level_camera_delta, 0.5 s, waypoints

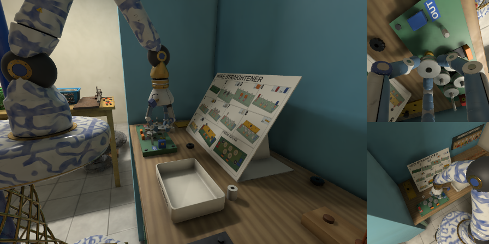R -76 211 626, 2 100 5, -76 -2 65, 34, tips 0 -22 146, 22 12 146, -23 14 146. Base. Camera 280, 0 29 96, 100 -1 0

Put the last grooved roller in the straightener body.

R500507501500500500485t500510496i487492494m513494495 B500500500
